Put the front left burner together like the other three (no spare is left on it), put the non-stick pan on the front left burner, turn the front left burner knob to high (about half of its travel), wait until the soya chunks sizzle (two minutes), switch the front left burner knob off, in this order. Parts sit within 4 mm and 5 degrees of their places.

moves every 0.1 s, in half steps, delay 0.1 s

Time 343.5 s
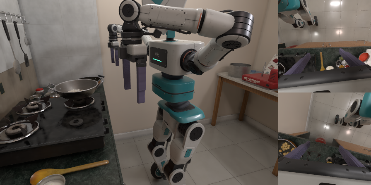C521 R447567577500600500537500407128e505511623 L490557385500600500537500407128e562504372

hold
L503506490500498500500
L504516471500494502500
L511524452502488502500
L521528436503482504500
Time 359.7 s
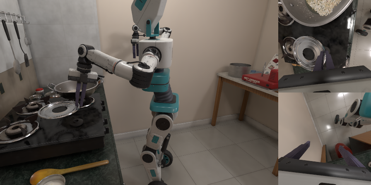C521 R488567662500600500478500402128e562511667 L420590437476596489588527540010e497545406

L553560529502470498500
L537560517502476500500
L523548509502484500500
L511526505
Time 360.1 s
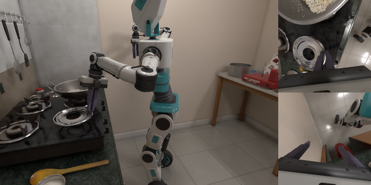C521 R488567662500600500478500402128e562511667 L430601442479597485579526556010e501549405

L502508502500498500500
L500500500
hold
L500502500
L500514500498500500500
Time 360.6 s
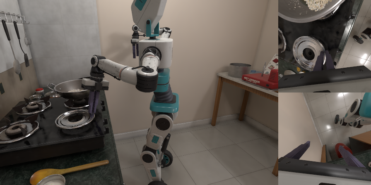C521 R488567662500600500478500402128e562511667 L431604442480597484577526559010e502549405

L500526502
L500526502
L502520500
L502512500
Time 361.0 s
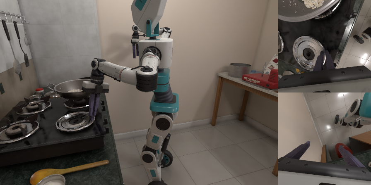C521 R488567662500600500478500402128e562511667 L431608442480597484577526558010e502549405

hold
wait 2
L500500500500500500510
hold
hold
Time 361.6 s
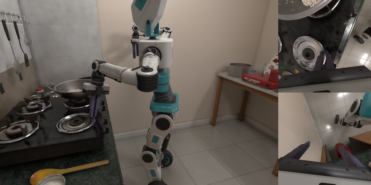C521 R488567662500600500478500402128e562511667 L432610442480597484577526558010e503549405

hold
L502488502
L505470505
L509452509
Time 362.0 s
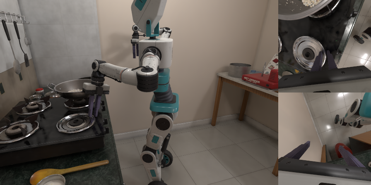C521 R488567662500600500478500402128e562511667 L432609442480597484577526558020e503549405

L512442510e492506501
L511452508e490506501
L505478503e494500501
Le496494501
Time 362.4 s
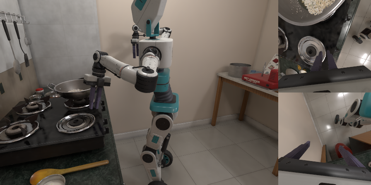C521 R488567662500600500478500402128e562511667 L434598444479596484577526558020e502550405

hold
hold
hold
R485518492496508499500 L492482503
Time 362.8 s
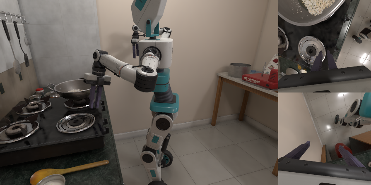C521 R488567662500600500478500402128e562511667 L434598444480597484577526558020e501549405

R469536484492516497500 L483466509504500497500
R454554478489524495500 L470466516508500489500
R446562473487528496500 L461476522514500482500
R447562469483532496500 L459486524517500479500
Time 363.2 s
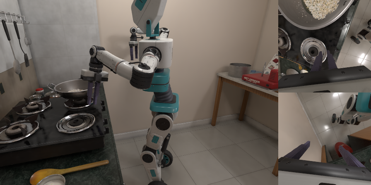C521 R482574659502600495468496405128e555512670 L431593446483598487578521559020e496545406

R457554466483532496500 L465496523515500480500
R470544460485532496500 L474500516512500484500
R483536454485532496500 L479500511509500491500
R495526450484532498500 L491502505506500497500
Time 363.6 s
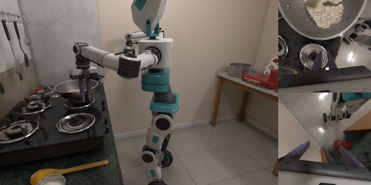C521 R473586651504598483446487417128e545511671 L423591451498600497580503561020e484536409

R505518449484530498500 L498500502
R514512445483530496500
R520508443485530494500e527514502 L500500500500500500500
R526502440485532496500e534508497
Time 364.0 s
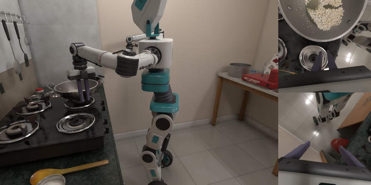C521 R473590640501596471428480433128e546515672 L422591452499600500580500561020e483535409

R530498441485532496500e539500492
R532498441485530494500e539488488
R530500443485528494500e534476483
R524500454487522496500
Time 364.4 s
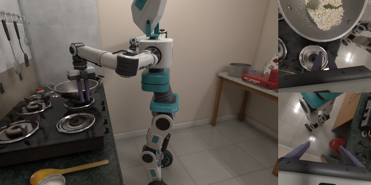C521 R479591627496592461414477455128e554515671 L422591452500600500580500561020e483535410

R518500469490516497500
R508500485
R503500495498502498500
R500500500
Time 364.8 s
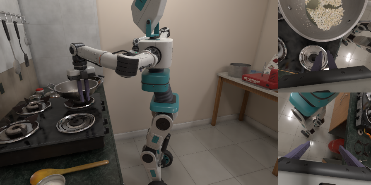C521 R483591620492589455408476468128e559511668 L422591452500600500580500561020e483535410

R500500500500500500500
hold
hold
hold
B500500506
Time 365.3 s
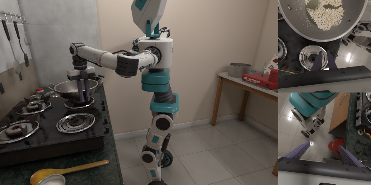C521 R483591620492589455408476468128e559511668 L422591452500600500580500561020e483535409

B500500517
B500500530
R498500500 L500500498 B500500542
L502500498 B500500552
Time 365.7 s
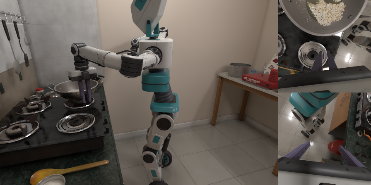C521 R479591617494589455410476464128e553511669 L426591446500600500577500564020e489535407

R498500498 B500500560
B500500567
L500500498 B500500573
B500500576
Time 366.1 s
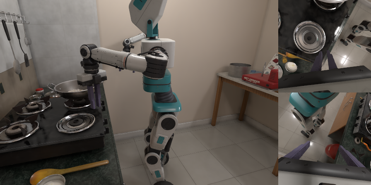C521 R466591606503589454418476448128e529511670 L444591428500600500564500577020e513535401

B500500577
B500500576
B500500573
B500500567
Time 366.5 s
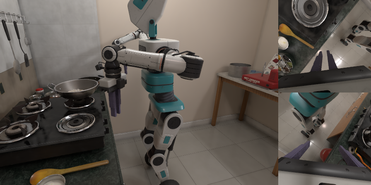C521 R452591588513589456432476431128e498511665 L472591410500600500545500590020e546535399

B500500560
B500500552
B500500543
R500500502 B500500531
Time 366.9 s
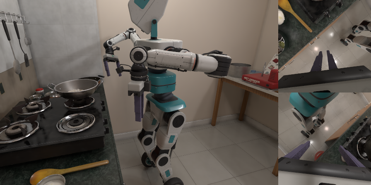C521 R444591571521589460446476419128e475511656 L497591400499600500527500596020e571535404

L498500502 B500500519
hold
L496500501
hold
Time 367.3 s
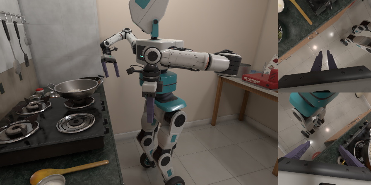C521 R443591566524589461451476416128e468511651 L506591398500600500521500598020e580535406

L500500500
hold
hold
hold
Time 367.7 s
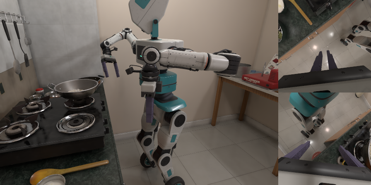C521 R443591566523589461451476416128e468511652 L505591398500600500521500598020e579535406

R483506496497508496497
R465514493495518493492
R450520491494524489500
R442522490492530487486
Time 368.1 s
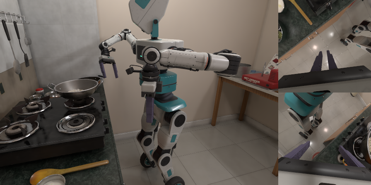C521 R439592565523588458445476420128e466513652 L505591398500600500521500598020e579535406

R438524489492532485500
R435524487492532487495
R434524487492532487500
R434522487492532487495
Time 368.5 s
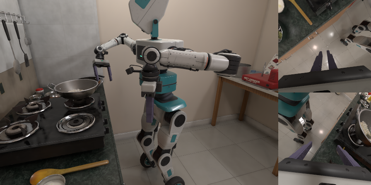C521 R424598562521582446424479438109e460522652 L505591398500600500521500598020e579535406

R434524489492532487500
R435526487492534487496
R437528483492534487500
R440532476490532487500
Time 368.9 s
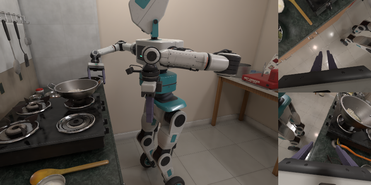C521 R410603560515576437409485460100e456539652 L505591398500600500521500598020e579535406

R445540468490532487500
R452548460492532487500
R459556451494532487500
R464560447494530489497
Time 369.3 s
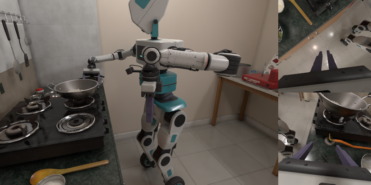C521 R398612552507570429402494484100e453559647 L505591398500600500521500598020e579535406

R473550453493526491497
R481536466495520493497
R490520483
hold
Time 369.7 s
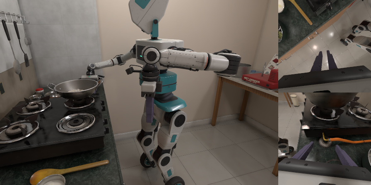C521 R393622544500567426400500500097e451571641 L505591398500600500521500598020e579535406

hold
hold
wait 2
R499516482
R497536462
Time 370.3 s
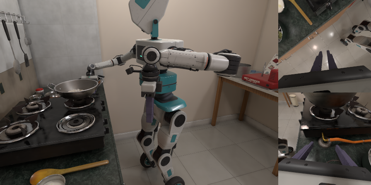C521 R393622543500567426400500501097e451571641 L505591398500600500521500598020e579535406

R497546448
R497546448
R498538456
R499528468
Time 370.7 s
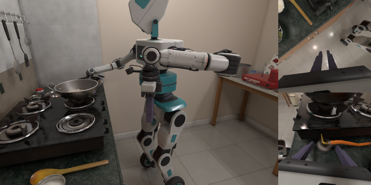C521 R392631533500567426400500500097e449579633 L505591398500600500521500598020e579535406

R500516484
R499506494
hold
hold
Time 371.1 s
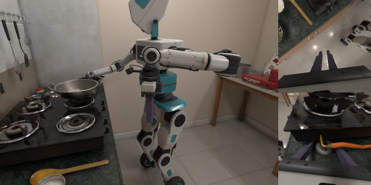C521 R392635529500567426400500501097e448583629 L505591398500600500521500598020e579535406

R500500502500502500460
R500500502500500500460
R500500500500500500460
hold
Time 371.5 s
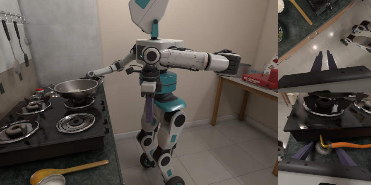C521 R392635529499567426400500501097e448582629 L505591398500600500521500598020e579535406

R500500500500500500460
R500500500500500500490
R503498504500500500490
R515492518500500500490
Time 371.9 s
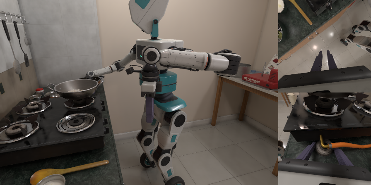C521 R392635529499567426400500501080e448583629 L505591398500600500521500598020e579535406

R529484534
R539476545
R544474550
R544474550498500500500
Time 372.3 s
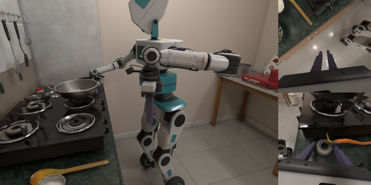C521 R399632537499567426400500502080e452578637 L505591398500600500521500598020e579535406

R541472549
R537456543500496500500
R529438536500492500500
R518418524500490500500
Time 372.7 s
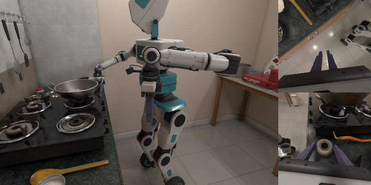C521 R407624547499567426400499500080e458562649 L505591398500600500521500598020e579535406

R508402511500488498500e487396510
R503392506500486498500e483390496
R501392508500486500500e495402497
R501392508498488500500e506424497
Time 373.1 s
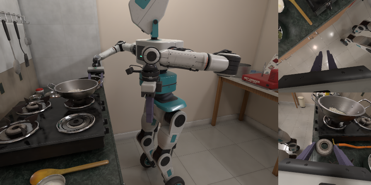C521 R409603550507567426400500491080e455539651 L505591398500600500521500598020e579535406

R501394510498488500500
R503396508500488500500
R503394508500488500500e500494498
R502398514498486498500e498498498
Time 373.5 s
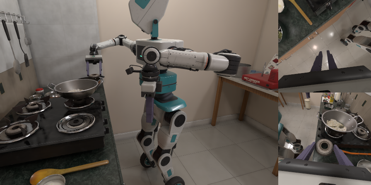C521 R410579552513567427402499482080e457526651 L505591398500600500521500598020e579535406

R501408522498486498500e497484494
R501442532498488500500e500502500
R502478540500490500500e499540508
R500498528e497540507
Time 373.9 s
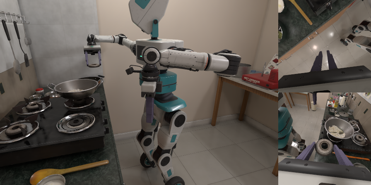C521 R410564556519567428404500474080e456525650 L505591398500600500521500598020e579535406

Re500510502
R500500500
hold
hold
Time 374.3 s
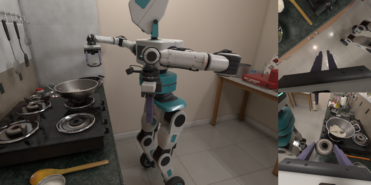C521 R410563560521567429404500471080e456529651 L505591398500600500521500598020e579535406

B500500507
B500500520
R502500498 B500500535
L504502499 B500500547
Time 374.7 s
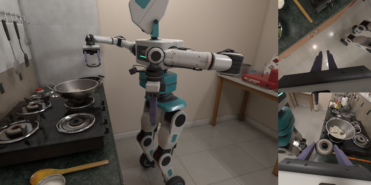C521 R409563555524567430405500468080e453529649 L511591397500600500517500599020e583535407

R500500498 B500500557
L502500500 B500500566
R500498498 B500500571
B500500573
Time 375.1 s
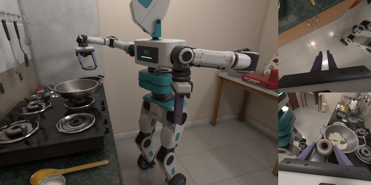C521 R408564532536567435413500451080e436529634 L537591395500600500499500600020e604535417

B500500572
R500498500498500500500 B500500569
B500500563
B500500553
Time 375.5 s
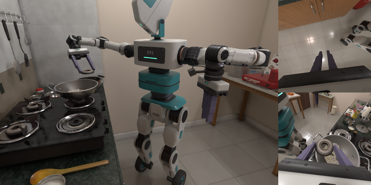C521 R413564504549567444425500433080e418528610 L568591398500600500478500597020e629535435

B500500542
B500500529
R498500502 B500500515
L498500498 B503500508
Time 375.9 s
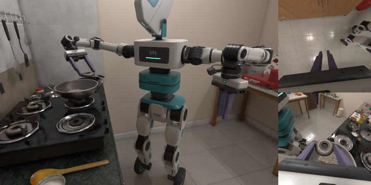C521 R417563490555567450433500425080e409529593 L584591403500600500467500594020e642535448

R498500502 B510500516
B519500532
R501500496 L502502498 B527501548
B534502559
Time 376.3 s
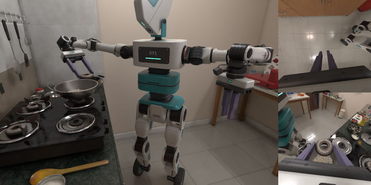C521 R418564478559566454439499421080e404530583 L590591402500600499460500592020e644535450

R501498496 B538503567
L502502500 B540503569
B539502567
R500498500 B535502561
